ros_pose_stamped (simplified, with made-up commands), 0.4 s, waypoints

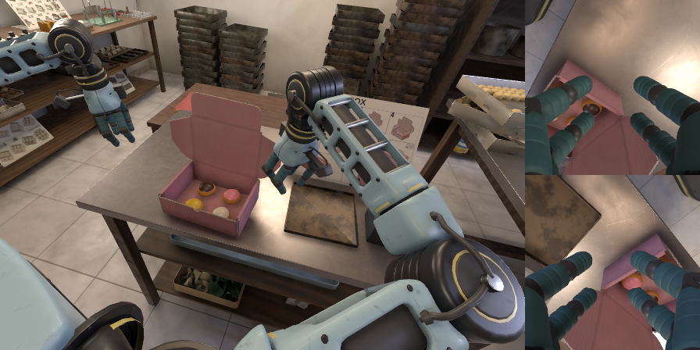R 497 -222 1074, 13 9 -99, -76 64 -4, 31, tips 19 -24 131, 19 23 131, -19 22 131, -19 -22 131. L 497 214 1073, 13 -9 -99, 76 64 4, 33, tips 18 25 132, 19 -24 131, -19 -24 131, -19 25 131. Base. Camera 76 -277 1447, 73 19 -66, 32 -94 8
right_pose: {position: {x: 0.4973, y: -0.2219, z: 1.0737}, orientation: {x: -0.422, y: 0.903, z: 0.012, w: 0.077}}
right_gripper: {position: 0.0308}
right_thumb: {thumb_x: 0.0185, thumb_y: -0.0242, thumb_z: 0.1309}
right_index: {index_x: 0.0186, index_y: 0.0227, index_z: 0.1309}
right_middle: {middle_x: -0.0186, middle_y: 0.0223, middle_z: 0.1305}
right_ring: {ring_x: -0.0186, ring_y: -0.0224, ring_z: 0.1305}
left_pose: {position: {x: 0.4973, y: 0.2139, z: 1.0726}, orientation: {x: 0.421, y: 0.904, z: -0.012, w: 0.075}}
left_gripper: {position: 0.0335}
left_thumb: {thumb_x: 0.0185, thumb_y: 0.0252, thumb_z: 0.1316}
left_index: {index_x: 0.0186, index_y: -0.0245, index_z: 0.1311}
left_middle: {middle_x: -0.0186, middle_y: -0.0245, middle_z: 0.1312}
left_ring: {ring_x: -0.0186, ring_y: 0.0246, ring_z: 0.1310}
base: {forward: 0.0000, left: 0.0000, turn_left: 0.000}

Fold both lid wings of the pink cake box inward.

right_pose: {position: {x: 0.5851, y: -0.1689, z: 1.1132}, orientation: {x: -0.635, y: 0.759, z: 0.017, w: 0.146}}
right_gripper: {position: 0.0351}
right_thumb: {thumb_x: 0.0185, thumb_y: -0.0257, thumb_z: 0.1312}
right_index: {index_x: 0.0186, index_y: 0.0257, index_z: 0.1315}
right_middle: {middle_x: -0.0186, middle_y: 0.0253, middle_z: 0.1312}
right_ring: {ring_x: -0.0186, ring_y: -0.0256, ring_z: 0.1312}
left_pose: {position: {x: 0.5834, y: 0.1605, z: 1.1128}, orientation: {x: 0.625, y: 0.767, z: -0.013, w: 0.144}}
left_gripper: {position: 0.0345}
left_thumb: {thumb_x: 0.0185, thumb_y: 0.0256, thumb_z: 0.1317}
left_index: {index_x: 0.0186, index_y: -0.0251, index_z: 0.1315}
left_middle: {middle_x: -0.0186, middle_y: -0.0253, middle_z: 0.1314}
left_ring: {ring_x: -0.0186, ring_y: 0.0257, ring_z: 0.1313}
base: {forward: 0.0001, left: 0.0000, turn_left: 0.000}
